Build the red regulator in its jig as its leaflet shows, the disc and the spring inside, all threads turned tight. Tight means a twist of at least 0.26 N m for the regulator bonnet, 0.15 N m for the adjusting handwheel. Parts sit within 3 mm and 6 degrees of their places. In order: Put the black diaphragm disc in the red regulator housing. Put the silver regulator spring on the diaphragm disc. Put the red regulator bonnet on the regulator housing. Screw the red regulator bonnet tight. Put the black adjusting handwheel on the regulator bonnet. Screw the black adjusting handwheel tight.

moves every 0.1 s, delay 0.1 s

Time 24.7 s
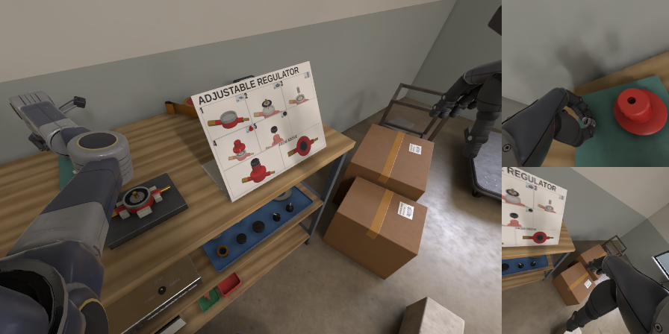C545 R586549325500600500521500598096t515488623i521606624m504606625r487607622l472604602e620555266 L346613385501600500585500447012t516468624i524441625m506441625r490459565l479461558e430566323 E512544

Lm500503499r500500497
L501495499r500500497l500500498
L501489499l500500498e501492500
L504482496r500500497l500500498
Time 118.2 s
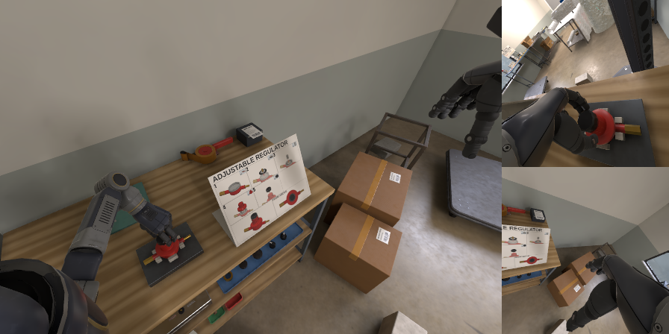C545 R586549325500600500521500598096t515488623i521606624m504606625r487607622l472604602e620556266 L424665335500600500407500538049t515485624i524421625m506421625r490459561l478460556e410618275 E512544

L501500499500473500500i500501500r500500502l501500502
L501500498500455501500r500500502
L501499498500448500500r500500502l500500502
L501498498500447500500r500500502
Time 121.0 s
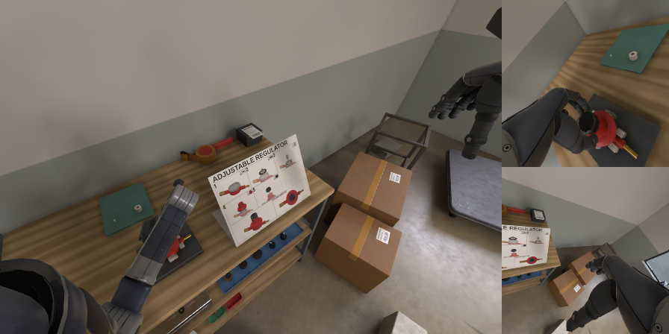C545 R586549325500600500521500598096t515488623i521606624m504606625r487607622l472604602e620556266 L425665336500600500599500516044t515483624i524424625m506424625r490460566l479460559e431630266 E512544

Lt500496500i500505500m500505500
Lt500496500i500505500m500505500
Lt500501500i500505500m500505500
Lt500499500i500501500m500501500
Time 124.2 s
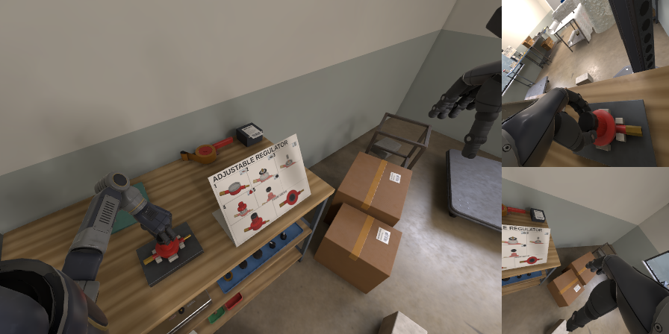C545 R586549326500600500521500598096t515488623i521606624m504606625r487607622l472604602e620556266 L425665335501600500407501537033t516478624i524430625m506430625r489458556l478458551e411618275 E512544

Lt499478494i498511497m500511496
Lt500494499i500503499m500503499
Lt500501500i500499500m500499500
Lt500502500i500498500m500498500
Lt500503500i500497500m500497500
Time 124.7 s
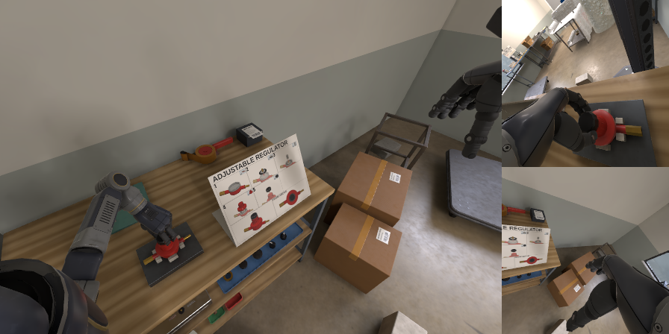C545 R586549326500600500521500598096t515488623i521606624m504606625r487607622l472604602e620556266 L425665335500600500407500537037t516480624i524428625m506427625r489458556l478458551e410618275 E512544

Lt500505500i500496500m500496500r500500501
Lt499505500i499494500m500494500r501502503l500500503
Li499494500m500496500r500502506l501502505
Li499498500r500501504l500501503
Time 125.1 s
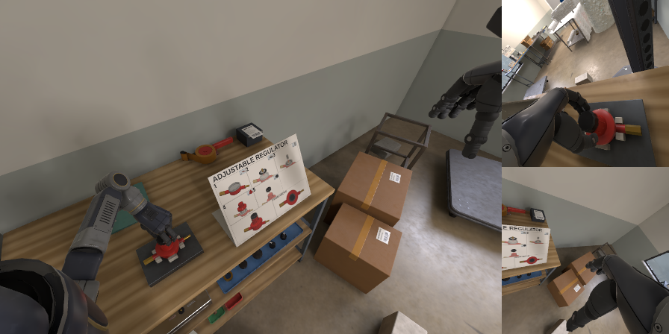C545 R586549325500600500521500598096t515488623i521606624m504606625r487607622l472604602e620556266 L425665335500600500407500537048t516485624i524422625m506422625r490459559l478459554e411618275 E512544

Lr500500503l501502505
L500500498500495500500i500501500r500500502
L500500498500476500500
L500500499501456500500t500499500r500500502l500500502
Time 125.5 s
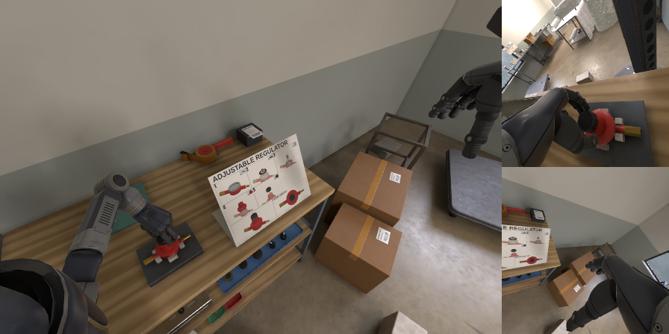C545 R586549325500600500521500598096t515488623i521606624m504606625r487607622l472604602e620556265 L425665335500600499402500521049t515485624i523421625m506421625r490460563l479461558e412621271 E512544

L500499499501448500500r500500502
L500498498500448500500r500500502
L501499499500448500500r500500502
L501500500500447500500
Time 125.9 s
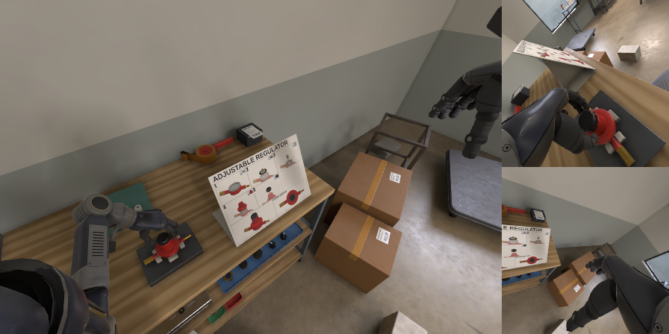C545 R586549325500600500521500598096t515488623i521606624m504606625r487607622l472604602e620556266 L425665335500600500417500444048t515485624i523421625m506421625r490460565l478461560e430631256 E512544

L501500500500447501500
L501499499500448501500
L500499499500448500500
L500500499500449500500e549496485
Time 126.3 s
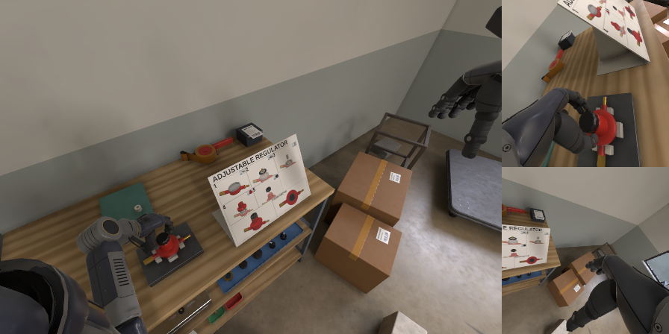C545 R586549326500600500521500598096t515488623i521606624m504606625r487607622l472604602e620556266 L424665335501600500485500401048t515485624i523421625m506421625r490460566l478461560e455634247 E512544

L500500499500452501500
L501499500500455501500e527495493
L502500500499457501500
L501500500499458501500e500500502
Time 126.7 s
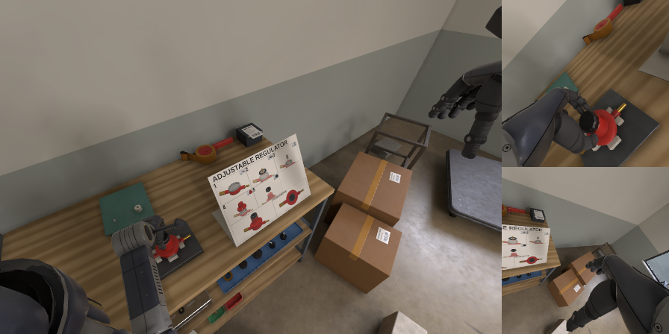C545 R586549326500600500521500598096t515488623i521606624m504606625r487607622l472604602e620556266 L424665335501600499554499416048t515485624i523421625m506421625r490460566l478461560e468632244 E512544

L500500500500461501500
L500500500500468500500
L500501499500474500500
L498502497499476500500e423501515
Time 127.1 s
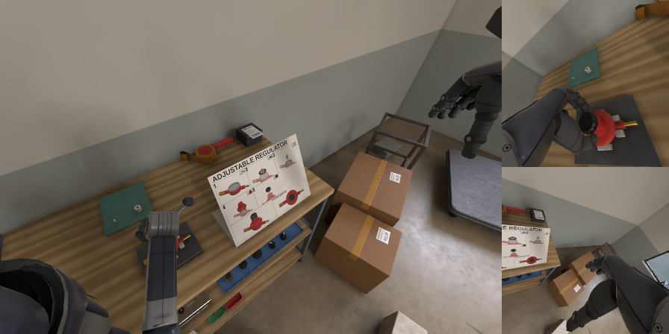C545 R586549326500600500521500598096t515488623i521606624m504606625r487607622l472604602e620556266 L425665336500600500588500453048t515485624i523421625m506421625r490460566l478461560e453635246 E512544

L497502496499476500500
L499500499500471500500
L500500500500464499500
L501498501500465499500
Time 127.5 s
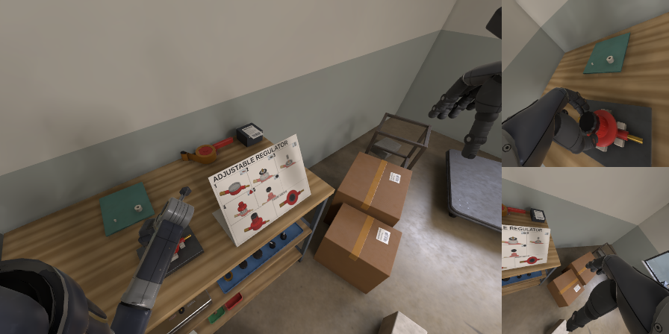C545 R586549326500600500521500598096t515488623i521606624m504606625r487607622l472604602e620556266 L425666335500600501600500497048t515485624i523421625m506421625r490460566l478461560e433632260 E512544

L501498500499479500500
hold
hold
L500500498500500499500
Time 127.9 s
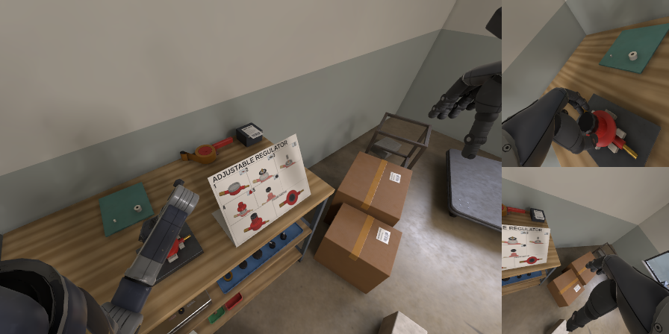C545 R586549325500600500521500598096t515488623i521606624m504606625r487607622l472604602e620556265 L425665335499600500599501516048t515485624i523421625m506421625r490460566l478461560e430630266 E512544

L500500499
Lt500495500i500505500m500505500
hold
Lm500505500
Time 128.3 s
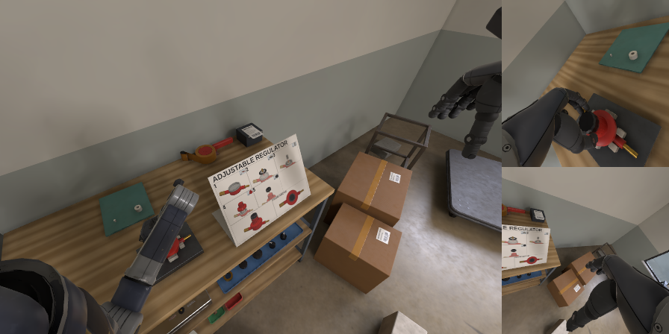C545 R586549326500600500521500598096t515488623i521606624m504606625r487607622l472604602e620556266 L425665335500600500599500516041t516481624i523425625m506425625r490460566l478461560e430630266 E512544

Lt499496500i500504500m500505500
Lt500501500i500504500m500505500
Li500504500m500505500
Lt500494499i500502500m500503499
Lt501480496i499506499m500507497r500500498l501500498
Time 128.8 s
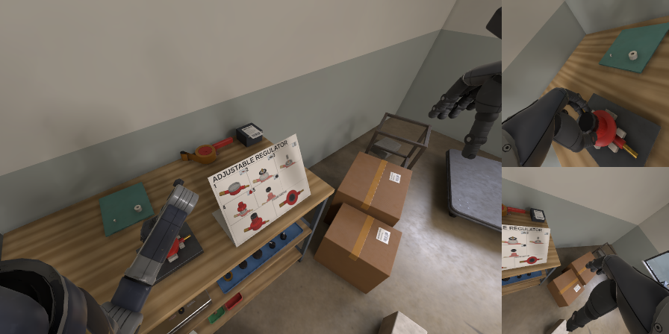C545 R586549325500600500521500598096t515488623i521606624m504606625r487607622l472604602e620556266 L425665335500600500599500516038t515482624i524429625m506429626r490460566l478461560e430630266 E512544

Lt502469491i499511497m500512495r500500497
Lt503468490i498513496m500514494l501500497
L499500499500504500500t503469490i498515496m500516494r500500497
L498500498500521500500r500500497l501500497e503505479
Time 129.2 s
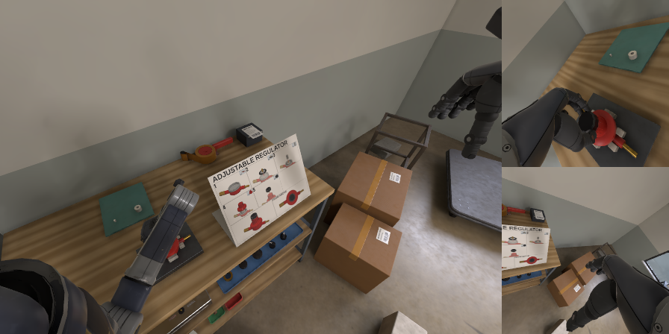C545 R586549325500600500521500598096t515488623i521606624m504606625r487607622l472604602e620556266 L425665335500600500599500515033t515478624i524429625m506429625r490460563l479461557e430630265 E512544

L499500498500537499500e522511459
L500501498500540499500t502469490m500515495r500500497l500500498
L500501499501538500500l500500498
L500500500501537500500
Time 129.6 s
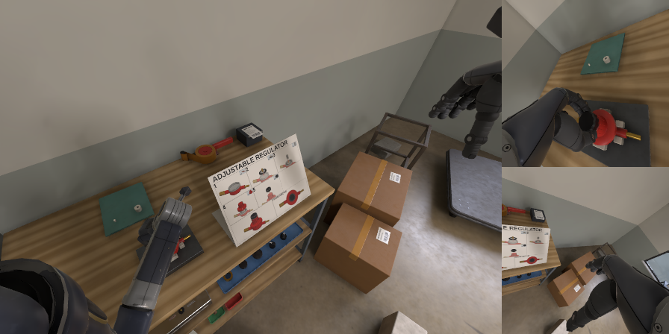C545 R586549325500600500521500598096t515488623i521606624m504606625r487607622l472604602e620556266 L425665335501600499593499464033t517478624i524429625m506430625r490460560l479461554e449635248 E512544

L500500500501537501500t500469490r500499498l500499498
L500500499501539501500
L499500499501541500500
L498500499501543500500r500499498l500499499
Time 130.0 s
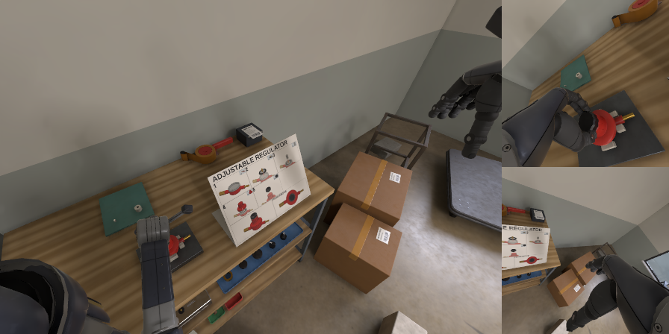C545 R586549326500600500521500598096t515488623i521606624m504606625r487607622l472604602e619556266 L425665335500600499558499418033t515478624i524429625m506429625r490459558l479460552e467633243 E512544

L498500499501546500500
L498500499500549500500
L498500499500551500500r499499499l500499499
L498500500500553500500
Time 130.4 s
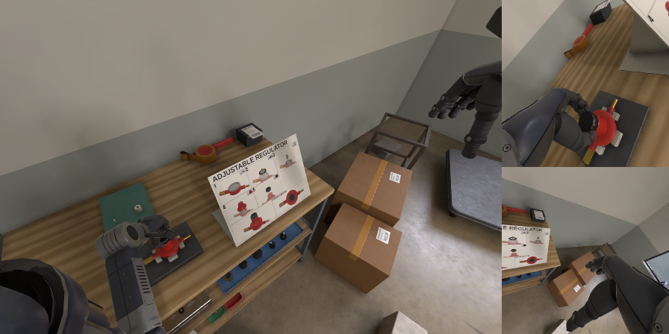C545 R586549326500600500521500598096t515488623i521606624m504606625r487607622l472604602e620556266 L425665335500600500489499401033t515478624i524429625m506429625r490458556l478459551e454635248 E512544

L498501499500554500500e437496518
L498501499500553499500
L498501498499553499500
L499501499499553500500
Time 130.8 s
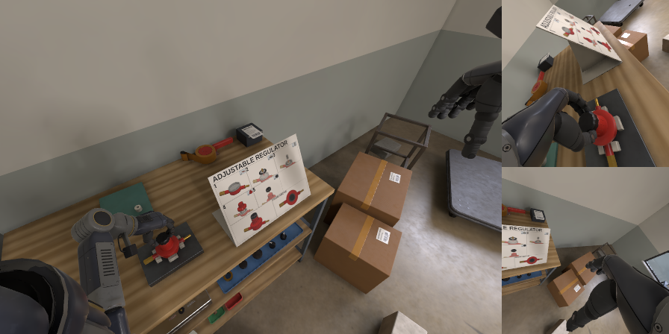C545 R586549326500600500521500598096t515488623i521606624m504606625r487607622l472604602e620556266 L425665336500600500420500440033t516478624i524429625m506430625r490458556l478458551e428631257 E512544

L499501499499553500500
L498501499499553500500
L498501499500552500500e471472539
L498501499500535500500
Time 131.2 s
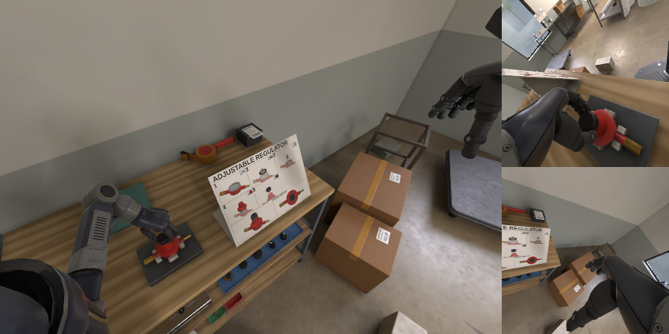C545 R586549326500600500521500598096t515488623i521606624m504606625r487607622l472604602e620556266 L425665336500600500401500517033t516478624i524429625m506430625r490458556l478458551e412620272 E512544

L498501499499513501500
L498500499499503501500
hold
Lt500474492i499513497m500513495r500499500
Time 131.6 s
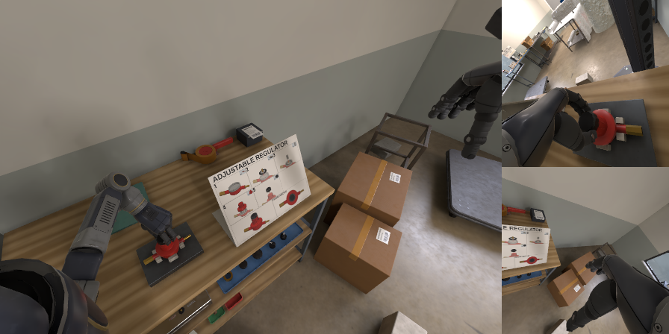C545 R586549326500600500521500598096t515488623i521606624m504606625r487607622l472604602e620556266 L425665336501600500407501538033t516478624i524429625m506430625r490458556l478458551e410618275 E512544

Lt500489498i499506499m500506499
Lt500501500i500499500m500499500r500501500
Lt500502500i499498500m500498500r500501500
Lt500503500i500497500m500497500
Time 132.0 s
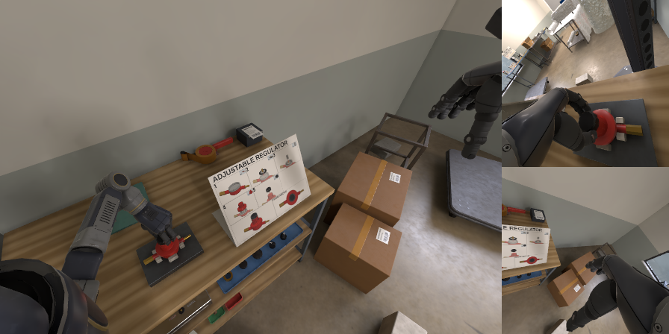C545 R586549326500600500521500598096t515488623i521606624m504606625r487607622l472604602e620556266 L425665336501600500407501538036t517479624i524428625m506428626r490458556l478458551e410618275 E512544

L499501498t500504500i499497500m500497500
Lt499506500i500494500m500494500r500501502l500501503
Lt499504500i499494500r500501506
Li500498500m500497500r500501505l501502506
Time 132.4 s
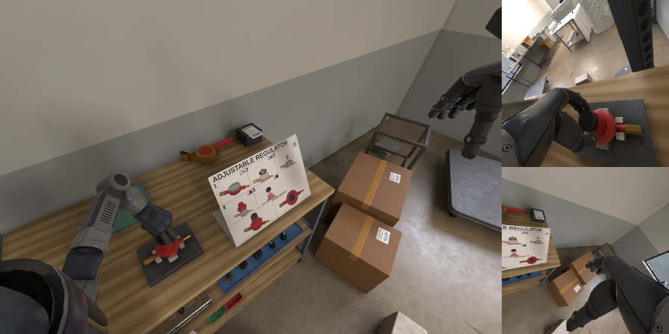C545 R586549325500600500521500598096t515488623i521606624m504606625r487607622l472604602e620556266 L425666336500600500407500538046t516484624i524422625m506423626r490459557l478459552e410618275 E512544

Lt499500500l500501503
L500499498500498500500m500501500r500499504l500500503
L500500499500481500500l500500502
L500500499500460500500
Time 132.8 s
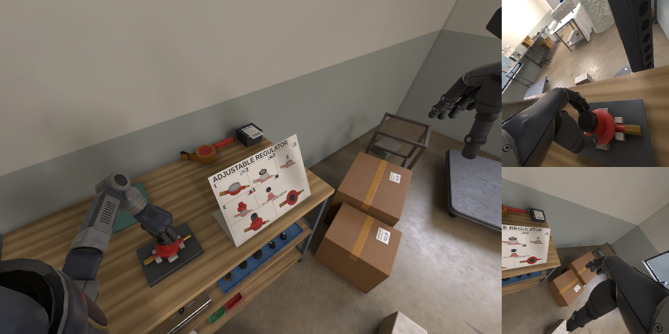C545 R586549325500600500521500598096t515488623i521606624m504606625r487607622l472604602e620556266 L425666335500600500405500533048t515485624i524421625m506421626r490459563l478460557e412620272 E512544

L500499498500450500500r500500502
L500499498500448501500l501500501
L500499499500448501500r500501501
L500499499500447500500r500501501
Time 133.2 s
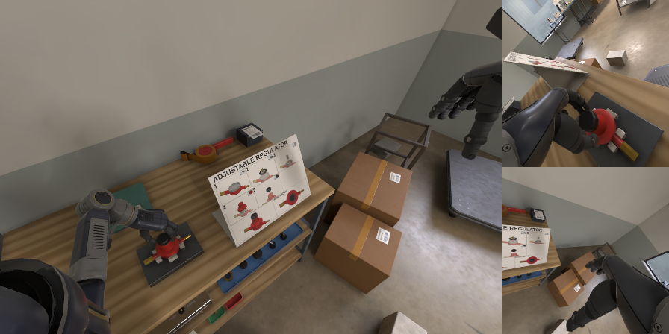C545 R586549325500600500521500598096t515488623i521606624m504606625r487607622l472604602e620556266 L425666335500600499409499458048t515485624i524421625m506422626r490459565l478460558e428631257 E512544

L501499499500447500500l500501501
L501500499500448501500
L500500499500448501500
L500499499500448501500
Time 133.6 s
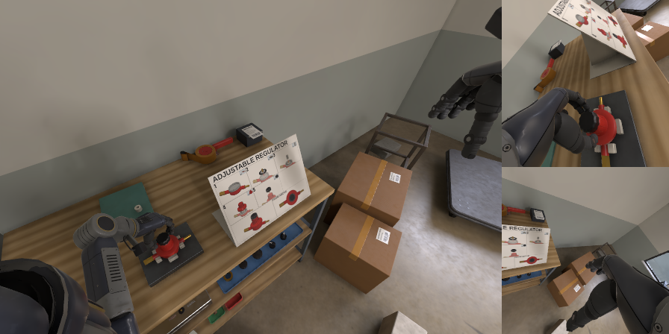C545 R586549326500600500521500598096t515488623i521606624m504606625r487607622l472604602e620556266 L424666335500600499469499405048t515485624i524421625m506422626r490460566l478461559e454635248 E512544

L501499499500450501500e543495487
L501500499500453501500
L501500500500456501500e520496497
L502500501500458501500
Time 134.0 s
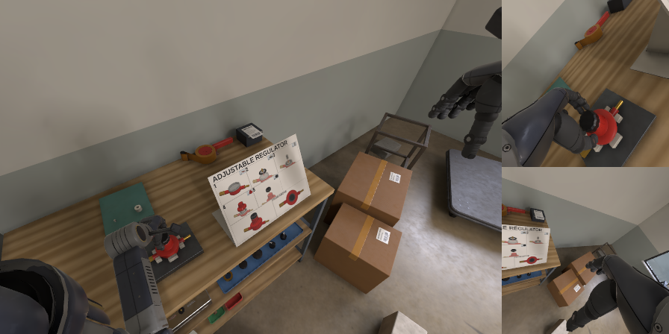C545 R586549326500600500521500598096t515488623i521606624m504606625r487607622l472604602e620556266 L424665335501600499543499410048t515485624i524421625m506422626r490460566l478461559e468632244 E512544

L500500501500459500500
L500501500500465500500
L499501498499470500500
L499501497499472500500e418502518
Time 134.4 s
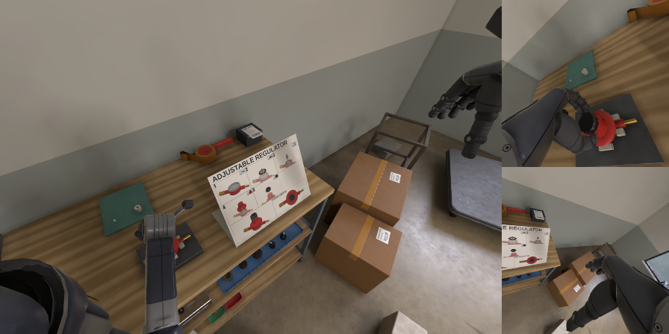C545 R586549326500600500521500598096t515488623i521606624m504606625r487607622l472604602e620556266 L425665336501600500586500448048t515485624i524421625m506422626r490460566l478461559e453635246 E512544

L497502496499471500500
L499500499500467500500
L500499500499462500500
L502498501499469499500
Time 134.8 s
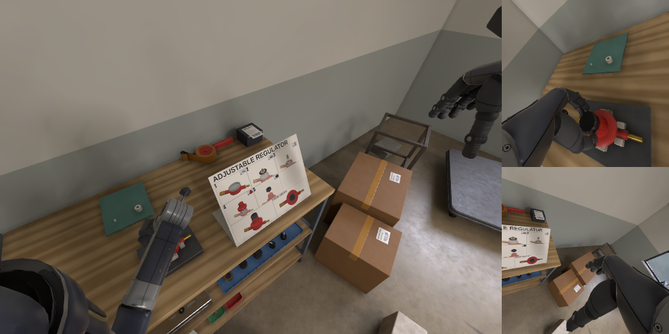C545 R586549326500600500521500598096t515488623i521606624m504606625r487607622l472604602e620556266 L425666335499600500600501495048t515485624i524421625m506422626r490460566l478461559e432631262 E512544

L502498500500485499500
hold
L500500498
hold
